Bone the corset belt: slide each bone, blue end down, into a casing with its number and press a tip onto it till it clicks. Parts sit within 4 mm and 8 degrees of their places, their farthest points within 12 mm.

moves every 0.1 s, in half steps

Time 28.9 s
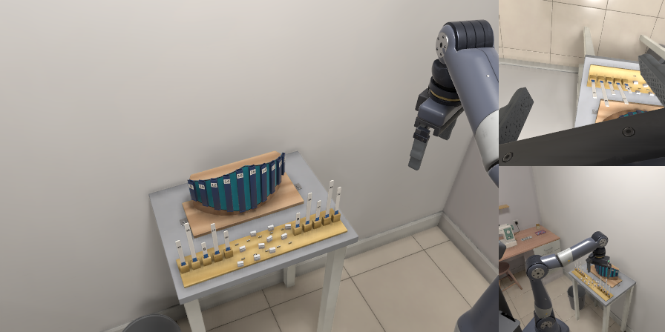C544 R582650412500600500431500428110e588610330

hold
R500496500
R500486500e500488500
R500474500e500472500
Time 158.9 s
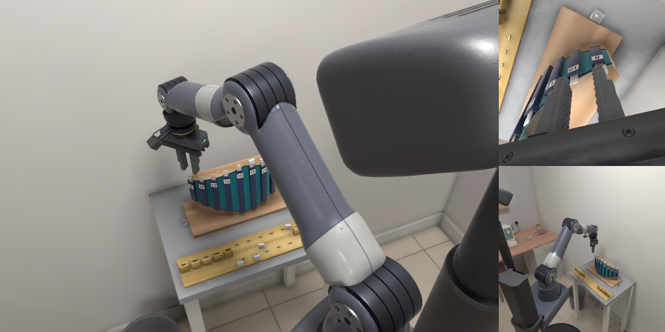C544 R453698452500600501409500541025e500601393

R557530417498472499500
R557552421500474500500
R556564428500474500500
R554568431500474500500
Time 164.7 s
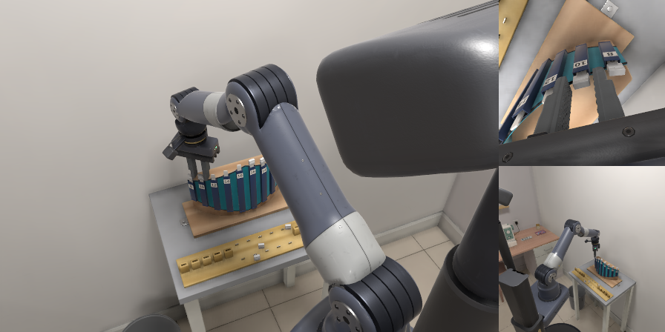C544 R457707457500600500405500532025e500606397

hold
hold
R503496499
R504486497
R503472495
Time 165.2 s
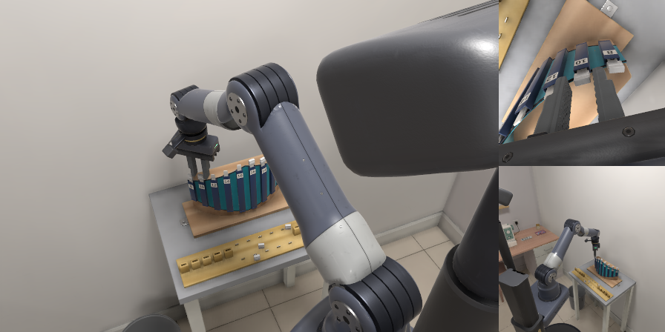C544 R457705456500600500405500532025e501605397

R511444483500496500500
R522428471500490500500
R546454454500486500500
R565498444500486500500
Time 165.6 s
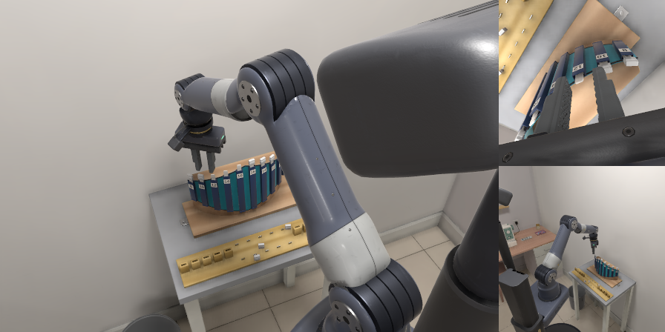C544 R464695449500600501403500525025e506595390

R574534444498484499500
R572558449498484499500
R567572454500484500500
R565578457500484500500
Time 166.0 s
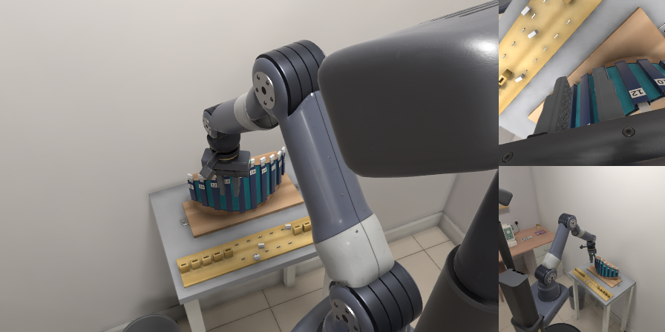C544 R479708438500600500401500513025e512590387

R562580460500484500500
R558586463500484500500
R553586467500484500500
R550590470500484500500
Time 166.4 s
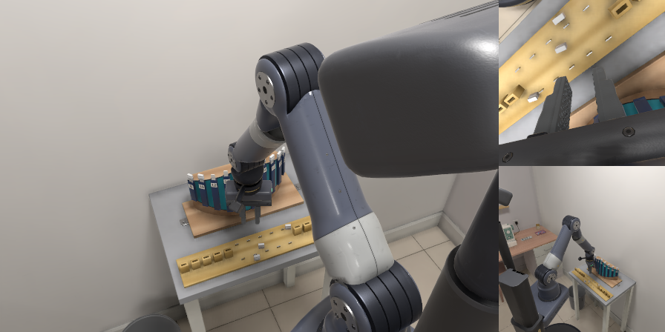C544 R491727431500600500400500501025e512594393

R540584476500482500500
R530576482500484500500
R517558489500488500500
R506538497500494500500
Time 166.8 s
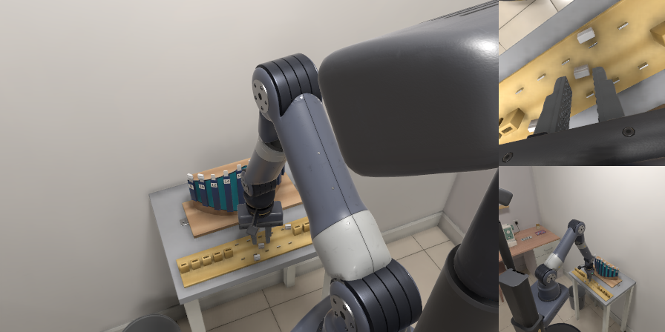C544 R496742428500600500400500490025e511603401

R501526498
R501520498
R500512500
hold
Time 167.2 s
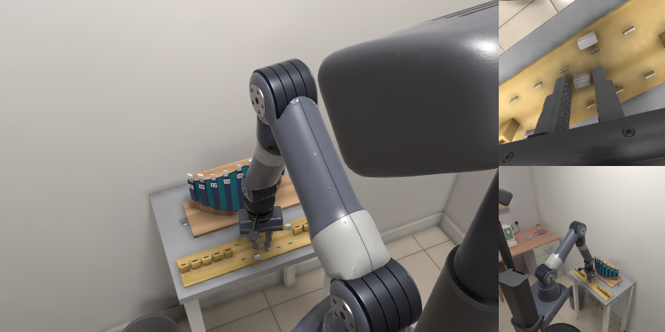C544 R496746428500600500401500490025e509607404

hold
hold
R503498499500498500475
hold
hold
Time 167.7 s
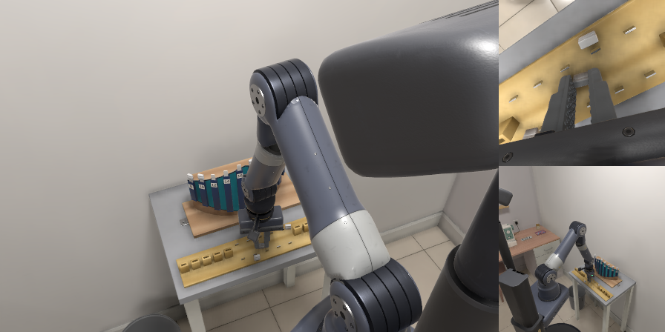C544 R497746428500600500401500489016e509607404

hold
R500488500
R498470499
R491446504500502500500
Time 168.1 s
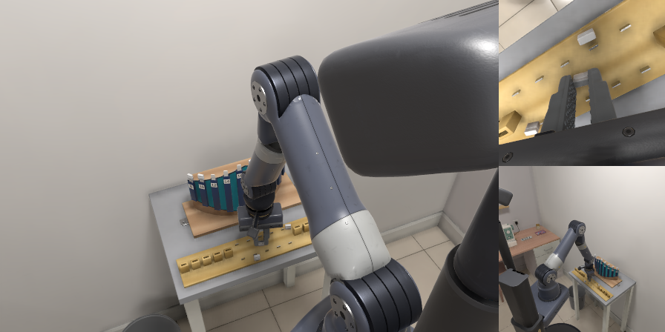C544 R496741428500600500401500489016e510605403

R479420514500506500500
R466404525500510500500
R457404531500510500500
R449410537500510500500
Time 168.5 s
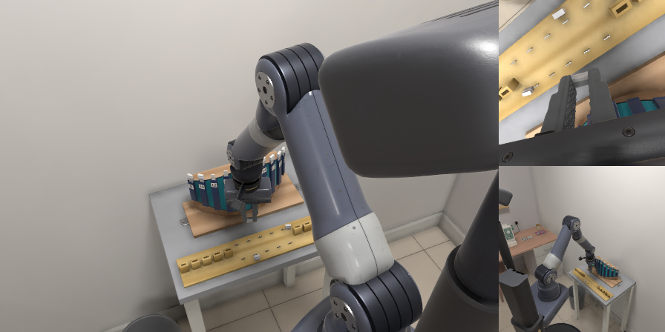C544 R488721434500600500400500496016e512594393

R444414543500510500500
R442418546500510500500
R438422549500512500500
R439430552500510500500
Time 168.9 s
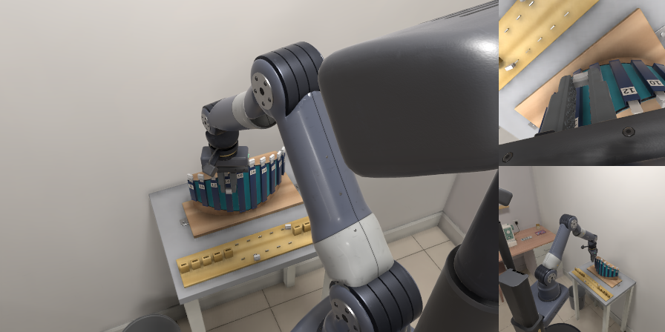C544 R477706443500600500400500503016e511592389

R439438556500510500500
R454460550500510500500
R471484539502510501500
R488498523502508501500
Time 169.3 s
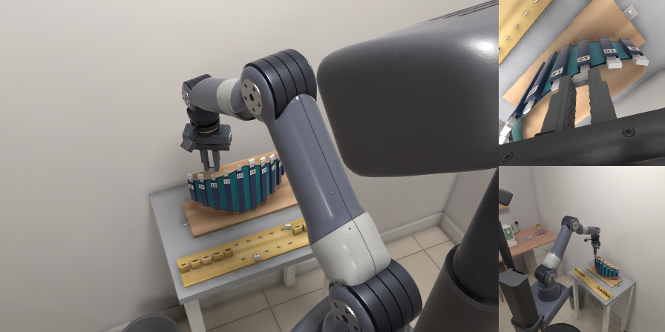C544 R466697454500600500401500512016e507596392

hold
hold
hold
R503506499499502502500
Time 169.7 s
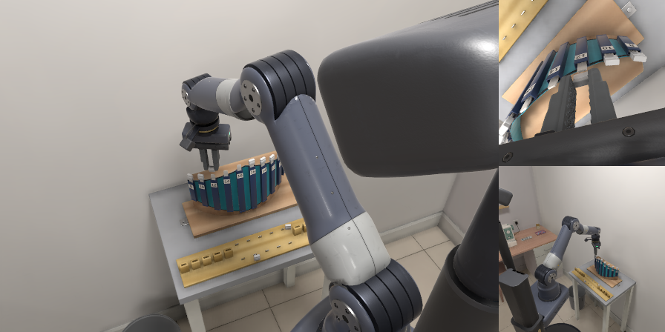C544 R466697454500600500401500512016e507597393

R504514502
R504518502
R501516498
R502516496
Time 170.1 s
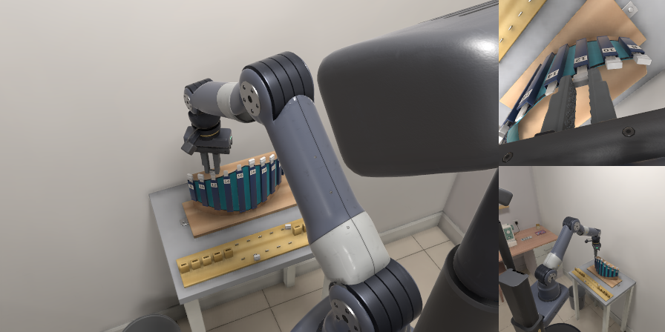C544 R466701455500600500401500513016e506598394

R501516498
R503518499
R501516498
R501512498
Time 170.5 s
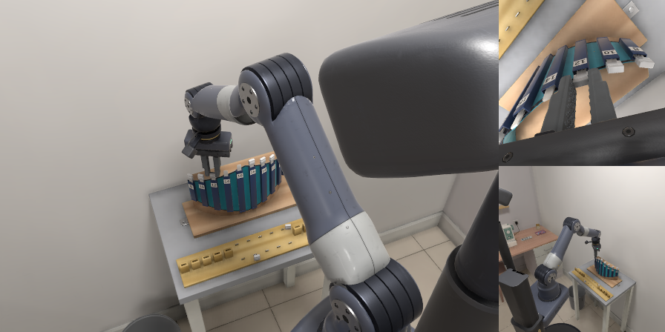C544 R466703455499600500401499513016e506599395

hold
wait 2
R504506497500500500510
R504498497500500500509
hold
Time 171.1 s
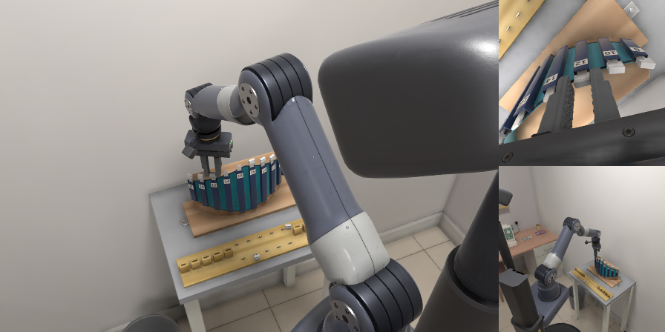C544 R466704455500600500401499513024e506600395

hold
R501498498
R501496498
R501488498
R504476497
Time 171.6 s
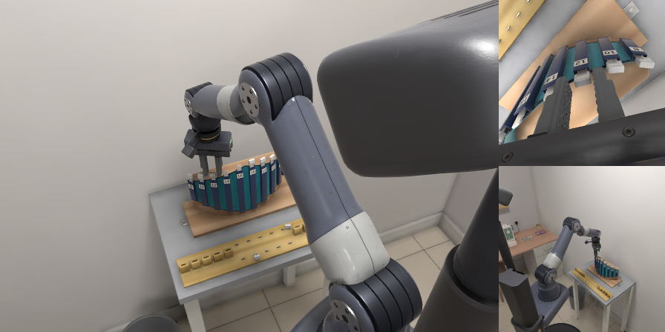C544 R466702455499600500401499513025e506599395

R512454486500496500500
R524444472500492500500
R540470449500488500500
R551512432500486500500
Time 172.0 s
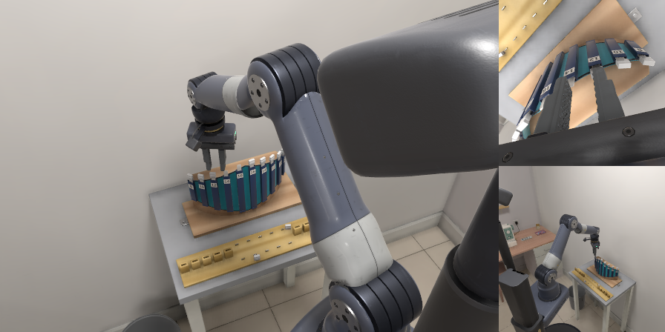C544 R470694449499600500400499508025e510591388

R553544428500484500500
R551562432498484499500
R548572439498484499500
R546578443500484500500
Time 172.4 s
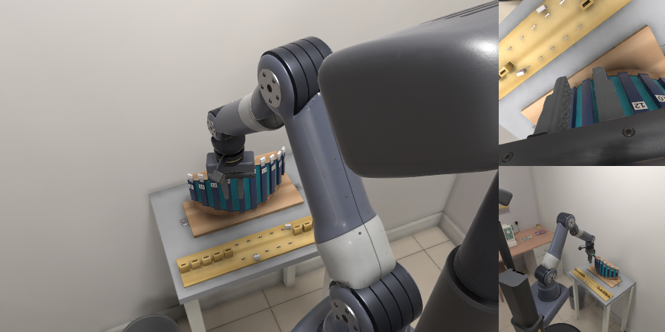C544 R481707434500600500400500496025e514588384

R542580445500486500500
R538582448500486500500
R537590451500484500500
R530588459500484500500
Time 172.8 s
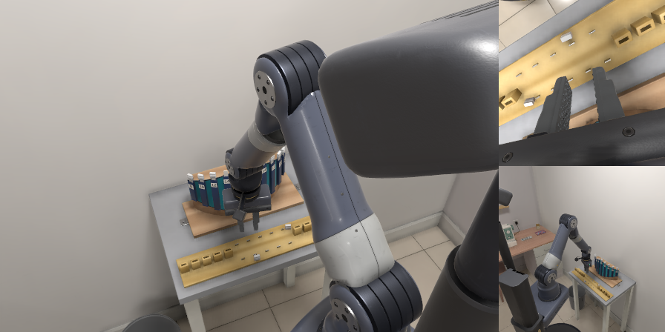C544 R490725423500600500401500484025e511592389

R523584469500486500500
R515572481500486500500
R510554489500490500500
R505536496500494500500
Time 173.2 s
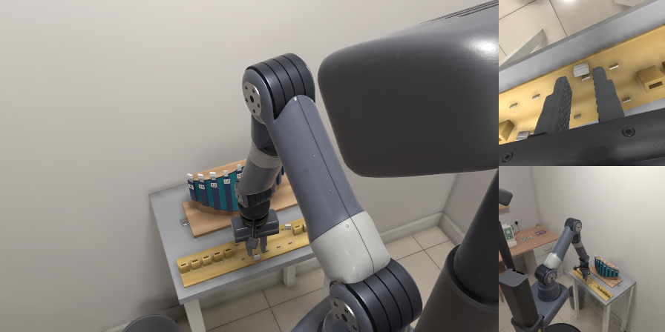C544 R493741418500600500403500475025e507601398

R501526498
R500520500
R500510500
hold
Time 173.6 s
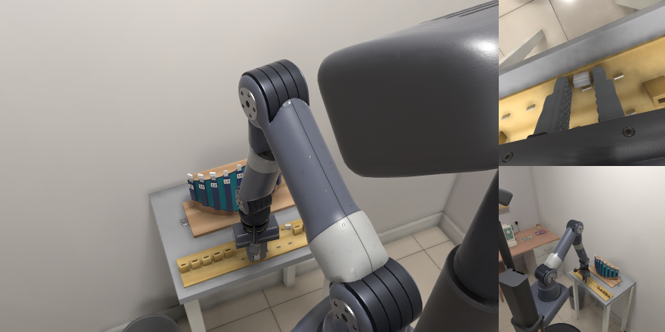C544 R493746418500600500404500474025e505605400

hold
R501500498502500501475
hold
R503500499500500500500
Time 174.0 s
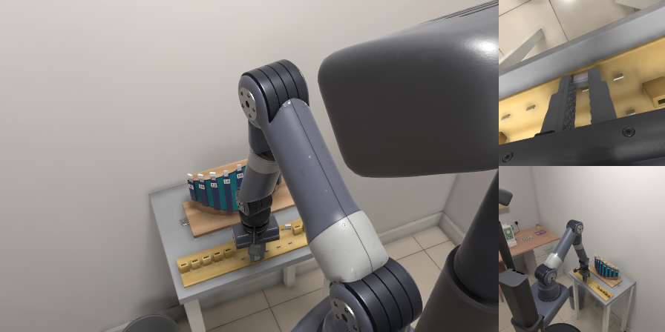C544 R493746418500600500404500473016e505605400

R502498501
R500496500
R500480500
R498458504
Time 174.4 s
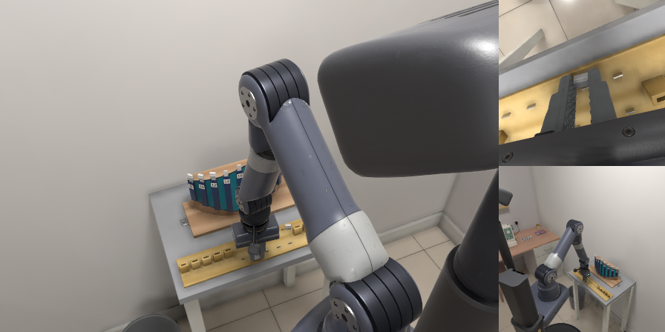C544 R493744418500600500404500474016e506604399

R493430519500504500500
R485410533500506500500
R477402544500508500500
R473406551500508500500
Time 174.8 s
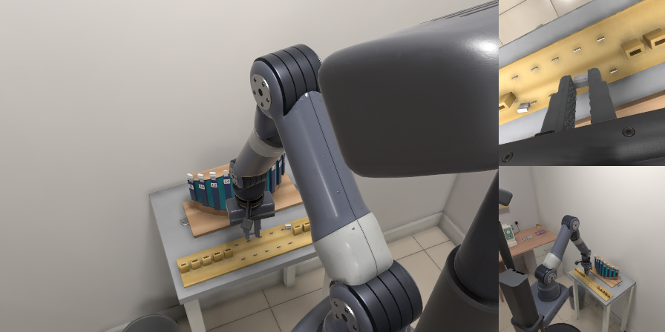C544 R490726425500600500403500477016e511593391

R469412559500508500500
R466412566500510500500
R467418568500510500500
R466420570500508500500
